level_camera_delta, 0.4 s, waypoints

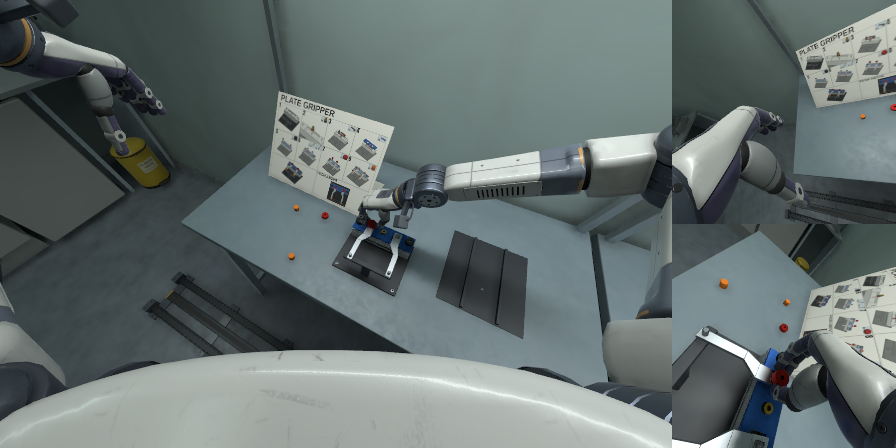R 106 534 381, 0 100 0, -84 0 54, 17, tips 15 30 124, 23 61 125, 6 62 125, -10 42 56, -22 42 51. L -331 214 354, 0 100 0, -1 0 -100, 96, tips 15 12 123, 21 -106 124, 4 -106 125, -13 -107 122, -28 -104 102. Camera 627, 0 82 58, 100 0 0

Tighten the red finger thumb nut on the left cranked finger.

R500501499500562500485t504515496i499494498m500494498r500500500l501499501 L501500500
